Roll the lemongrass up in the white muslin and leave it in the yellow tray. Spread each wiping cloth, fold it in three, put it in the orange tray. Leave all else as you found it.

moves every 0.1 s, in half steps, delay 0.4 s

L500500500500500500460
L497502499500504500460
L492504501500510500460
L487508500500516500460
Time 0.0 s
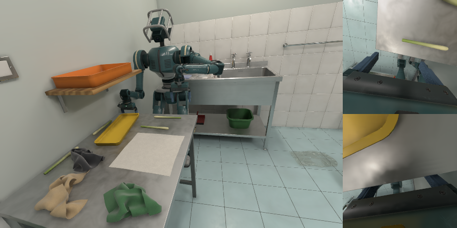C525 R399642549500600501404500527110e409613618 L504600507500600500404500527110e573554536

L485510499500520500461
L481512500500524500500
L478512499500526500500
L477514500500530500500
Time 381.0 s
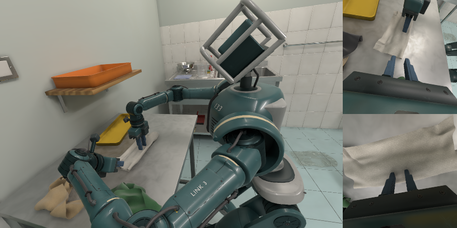C525 R449625416500600500537500593026e498574474 L434609374520567572596500473024e480578286

R511502494
R511504496
R511504496
R511504496
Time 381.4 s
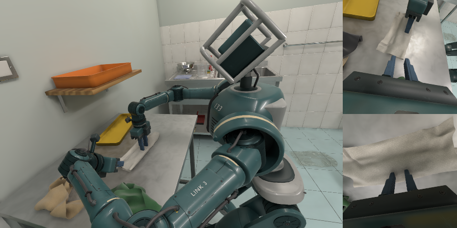C525 R452625415500600500537500593026e499574475 L434609374520567572596500473024e481578286

R511502496
R508502497
hold
hold
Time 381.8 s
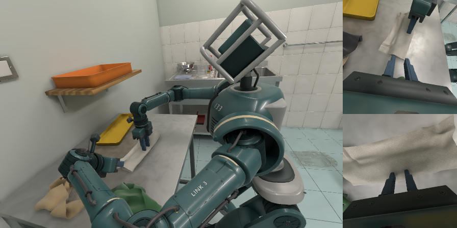C525 R454625414500600500537500593026e499574475 L434609374520567572596500473024e481578286

hold
hold
hold
hold
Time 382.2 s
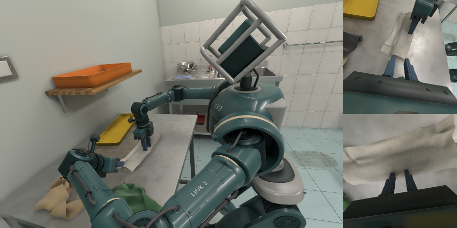C525 R455625414500600500537500593026e499574476 L434609374520567572596500473024e481578286

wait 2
R498484501
R494470502
R475476508500500500500
R459496516
R463512515
R480520509
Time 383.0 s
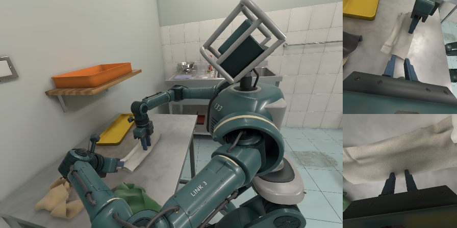C525 R455622414500600500537500593026e499573475 L434609374520567572596500473024e481578286

R493516504
hold
R498502501
hold
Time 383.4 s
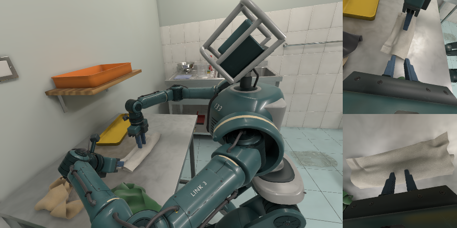C525 R448623417501600500537500593026e498573473 L434609374520567572596500473024e481578286

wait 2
R500502500
hold
R502504499
R506504498
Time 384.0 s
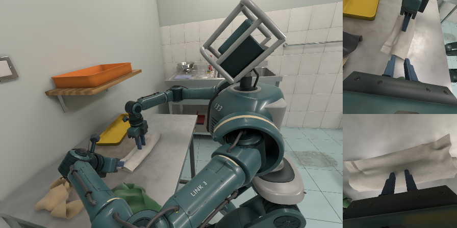C525 R448624417500600500537500593026e498574473 L434609374520567572596500473024e481578286

R509504497
R509506497
R509504495
R511504494
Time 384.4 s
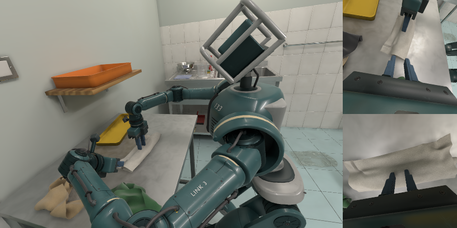C525 R448624417500600500537500593026e498574473 L434609374520567572596500473024e481578286

R513504495
R513504495
R511502494
R511502494
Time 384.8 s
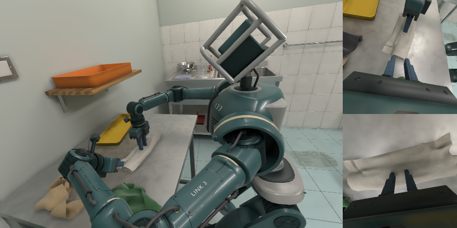C525 R450624416500600500537500593026e498574474 L434609374520567572596500473024e481578286

R511504494
R513504495
R513504495
R511504494
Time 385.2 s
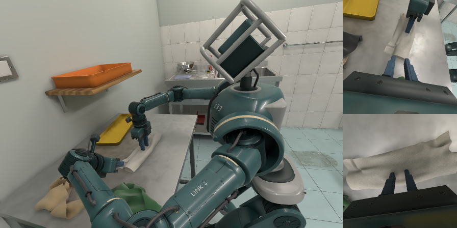C525 R452624415500600500537500593026e499575475 L434609374520567572596500473024e481578286

R511504494
R511504496
R511502496
R511502496
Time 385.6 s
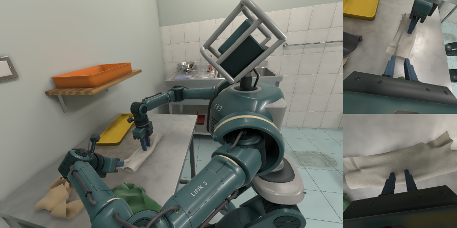C525 R455624414500600500537500593026e499575475 L434609374520567572596500473024e481578286

R511502496
R511502496
R511504496
R509502495
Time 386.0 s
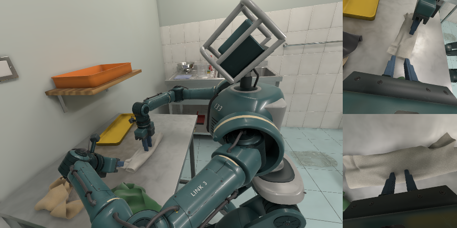C525 R457625413500600500537500593026e499575476 L434609374520567572596500473024e481578286

R511502494
R511504494
R511504496
R511502496
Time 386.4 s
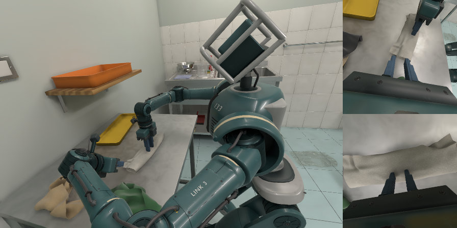C525 R459625413500600500537500593026e500576476 L434609374520567572596500473024e481578286

R511504496
R507504496
hold
hold
